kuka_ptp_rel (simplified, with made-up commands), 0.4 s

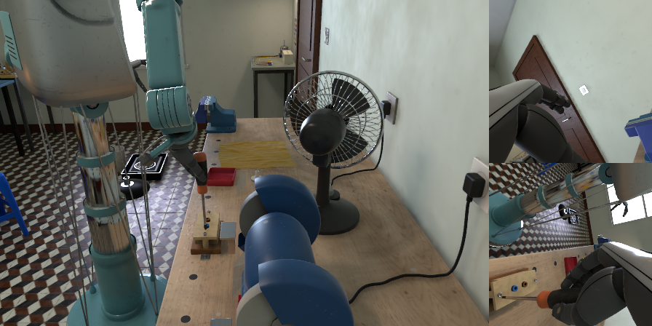R joints -17 93 -90 62 -138 -79 147, 43 -623 211, 45 -9 -89, 16 99 -1, 22, tips 15 28 124, 21 63 125, 4 66 125. L joints -33 23 4 109 7 9 27, 366 305 223, 71 -22 -67, -70 -10 -71, 96, tips 15 12 123, 21 -106 124, 4 -106 125. Torso joints 598. Base. Camera -335 -1311 577, 54 74 -41, 80 -60 -2

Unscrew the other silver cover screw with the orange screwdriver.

R: PTP_REL {A1 -0.49, A2 6.22, A3 -4.53, A4 25.49, A5 36.05, A6 9.29, A7 0.35}
R: GRIP(7.1)
L: PTP_REL {A1 0.07, A2 -0.02, A3 -0.03, A4 -0.02, A5 -0.01, A6 -0.06, A7 -0.02}
